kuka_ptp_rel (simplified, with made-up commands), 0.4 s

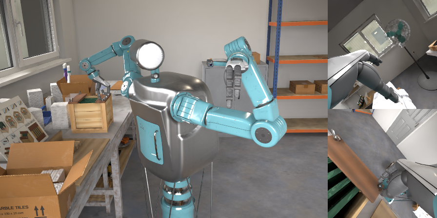R joints 43 143 -64 105 126 -95 172, 109 -596 217, 12 -7 -99, -89 44 -14, 4, tips -3 32 122, 18 59 125, 7 44 74. L joints -50 70 145 126 73 -115 35, 214 563 448, 41 33 -85, -57 -64 -52, 96, tips 15 12 123, 21 -106 124, 4 -106 125. Torso joints 224. Base. Camera 826 1165 666, -53 -80 -27, -83 56 -3

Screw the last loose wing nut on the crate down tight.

R: PTP_REL {A1 -1.22, A2 0.24, A3 -0.33, A4 -0.22, A5 0.85, A6 0.96, A7 -0.39}
R: GRIP(0.0)
R: SET_thumb({thumb_x -1.7, thumb_y 3.1, thumb_z -0.7})
R: SET_index({index_x 0.9, index_y -3.6, index_z -1.2})
R: SET_middle({middle_x 0.0, middle_y 0.1, middle_z -4.2})
L: PTP_REL {A1 0.09, A2 -0.16, A3 -0.19, A4 0.20, A5 0.08, A6 0.10, A7 0.10}
SET_torso({t1 0.9})
